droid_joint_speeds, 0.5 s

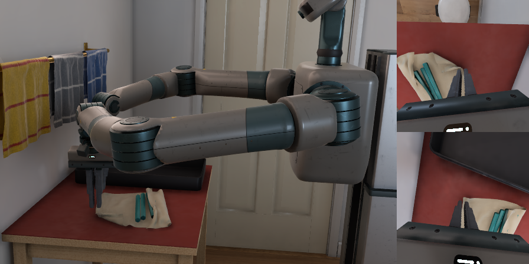R joints 90 20 -99 78 90 -76 -46, 712 -79 42, 7 6 -100, -97 -24 -8, 8. L joints 83 23 -87 84 85 -83 -19, 676 70 45, 2 -12 -99, 98 19 0, 9. Torso joints 625. Base. Camera 272 1220 539, 10 -97 -23, -99 -11 3

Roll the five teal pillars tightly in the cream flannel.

[0.02, 0.11, -0.01, 0.26, 0.00, -0.06, 0.15, 0.91, -0.07, 0.10, 0.06, 0.16, 0.08, 0.06, -0.34, 0.95, 0.000, 0.000, 0.000, 0.000]
